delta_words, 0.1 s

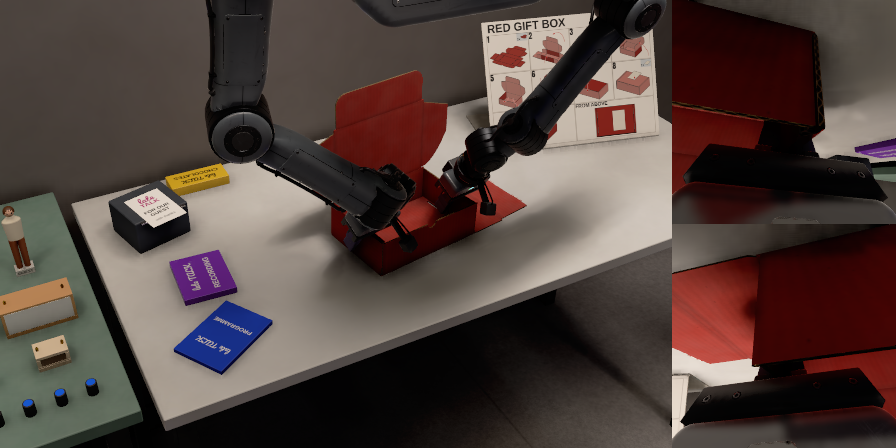R 218 1025 1478, -28 87 40, -81 0 -58, 6. L 28 1014 1340, -29 86 41, -81 0 -58, 15. Base. Camera 1045, -1 59 81, 100 1 0

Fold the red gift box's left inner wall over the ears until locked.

R left 1 down 8 near 1 tipaway 0 close 2 L right 1 down 1 away 1 close 6 B500500500
